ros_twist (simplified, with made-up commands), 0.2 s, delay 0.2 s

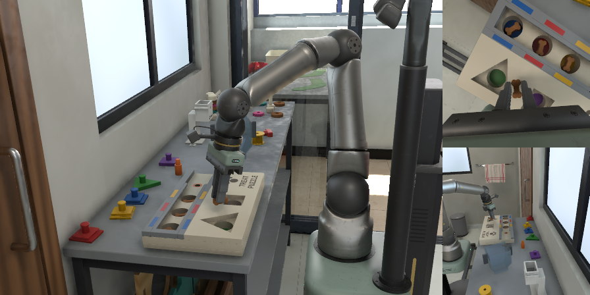R 349 173 91, 17 12 -98, 59 -81 1, 18. Camera 107 1162 569, 21 -92 -33, -98 -21 -3

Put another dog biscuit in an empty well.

twist: {linear: {x: -0.019, y: 0.052, z: -0.017}, angular: {x: 0.00, y: 0.00, z: 0.00}}
gripper: {position: 0.015}
